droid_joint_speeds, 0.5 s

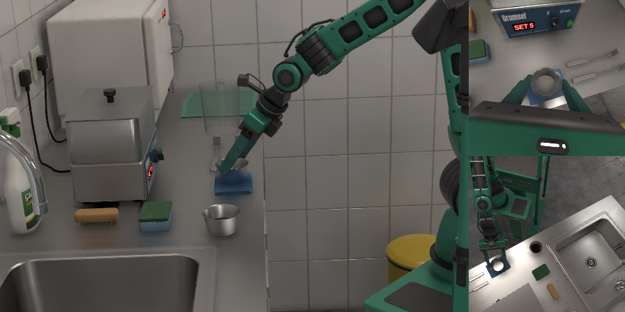R joints -48 2 -25 127 0 16 1, 773 155 61, 53 21 -82, 37 -93 0, 79. Camera -515 1330 711, 69 -64 -34, -69 -72 -5

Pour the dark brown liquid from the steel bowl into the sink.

[0.00, 0.00, 0.00, 0.00, 0.00, 0.00, 0.00, 0.14]
